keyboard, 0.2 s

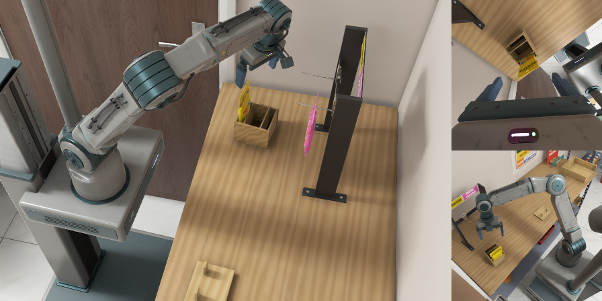R 83 980 1041, -12 98 17, -77 1 -63, 107. Base. Camera 1256, 0 78 62, 100 0 0

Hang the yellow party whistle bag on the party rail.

> a6 f8 w11 q12
